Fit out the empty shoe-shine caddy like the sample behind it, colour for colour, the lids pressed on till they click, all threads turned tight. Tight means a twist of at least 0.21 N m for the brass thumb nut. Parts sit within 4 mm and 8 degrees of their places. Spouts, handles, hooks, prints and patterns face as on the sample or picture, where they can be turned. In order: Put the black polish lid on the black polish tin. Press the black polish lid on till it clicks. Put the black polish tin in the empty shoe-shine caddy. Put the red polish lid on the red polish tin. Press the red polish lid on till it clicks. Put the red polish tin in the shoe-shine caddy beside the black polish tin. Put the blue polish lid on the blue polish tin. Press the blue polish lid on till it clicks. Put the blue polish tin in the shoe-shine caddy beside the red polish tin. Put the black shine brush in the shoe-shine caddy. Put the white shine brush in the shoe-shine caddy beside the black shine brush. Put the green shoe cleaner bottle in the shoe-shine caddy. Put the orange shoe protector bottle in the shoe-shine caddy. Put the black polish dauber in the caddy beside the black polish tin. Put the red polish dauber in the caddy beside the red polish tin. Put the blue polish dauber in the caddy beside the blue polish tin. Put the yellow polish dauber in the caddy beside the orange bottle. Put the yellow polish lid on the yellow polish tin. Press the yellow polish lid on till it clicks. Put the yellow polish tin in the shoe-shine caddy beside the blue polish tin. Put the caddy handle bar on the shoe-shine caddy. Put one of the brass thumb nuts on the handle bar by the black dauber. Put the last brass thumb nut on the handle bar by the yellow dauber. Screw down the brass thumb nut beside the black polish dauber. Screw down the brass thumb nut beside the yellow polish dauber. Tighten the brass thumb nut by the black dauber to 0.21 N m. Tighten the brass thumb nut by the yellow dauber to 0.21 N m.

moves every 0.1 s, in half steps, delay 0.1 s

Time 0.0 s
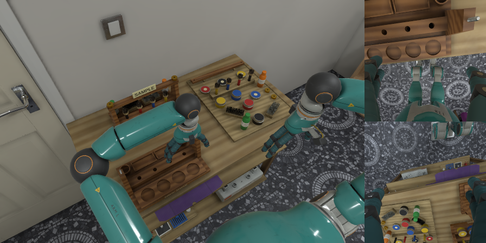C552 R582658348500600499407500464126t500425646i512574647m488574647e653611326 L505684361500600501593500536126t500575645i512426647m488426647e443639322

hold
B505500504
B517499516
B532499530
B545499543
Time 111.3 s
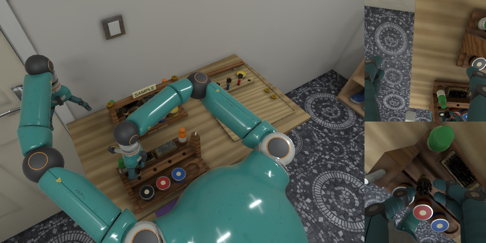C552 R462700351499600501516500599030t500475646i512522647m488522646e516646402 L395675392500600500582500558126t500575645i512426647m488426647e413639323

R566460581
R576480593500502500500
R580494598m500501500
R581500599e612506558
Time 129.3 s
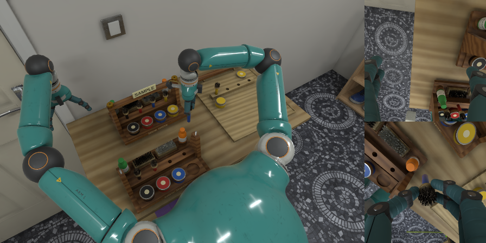C552 R508679402501600500516500599016t500483645i512516647m488517647e575638423 L395675392499600500582500558126t500575645i512426647m488426647e413639323

R450508385
R454524390e408482475
R464552410
R476574437
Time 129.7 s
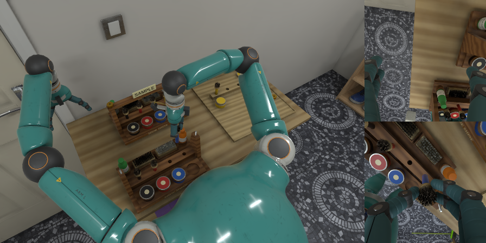C552 R496681375501600500516500599016t500483645i512516647m488517647e554634420 L395675392499600500582500558126t500575645i512426647m488426647e413639323

R489572468
R495552488500500503500
R500526497
R500508500
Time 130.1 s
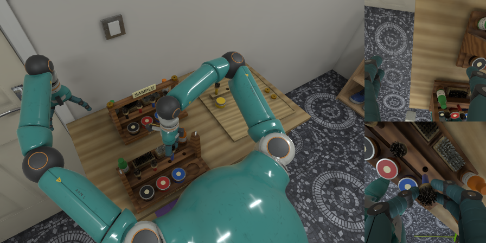C552 R492694366500600500516500599016t500483645i512516647m488517647e545639419 L395675392500600500582500558126t500575645i512426647m488426647e413639323

hold
hold
R491508502503500497500
R481516503506500495500
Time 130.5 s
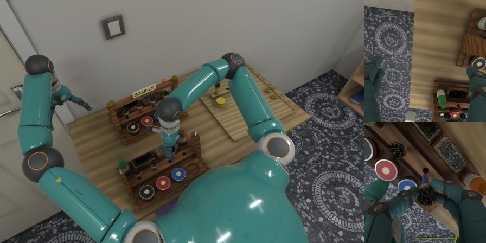C552 R492696366499600500516500599016t500483645i512516647m488517647e545639419 L395675392499600500582500558126t500575645i512426647m488426647e413639323

R483524501
R492528499503500500500
R498532501
R500532500
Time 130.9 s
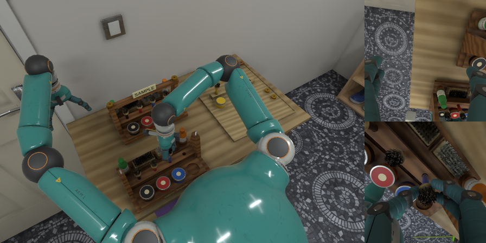C552 R490700366502600503516497599016t500483645i512516647m488517647e541641418 L395675392500600500582500558126t500575645i512426647m488426647e413639323

R500530500
R500524500
R500514500
Re500492497
